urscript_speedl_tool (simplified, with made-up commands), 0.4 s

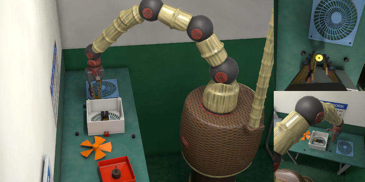R -218 1286 1730, 0 100 0, 94 0 33, 22. Base. Camera 1344, 0 59 81, 100 0 0

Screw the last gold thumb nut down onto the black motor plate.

speedl(in_tool([-0.081, 0.009, -0.134, 0.01, 0.01, -0.15]), a=5)
rq_move(230)
set_base([0.000, 0.000, 0.000])
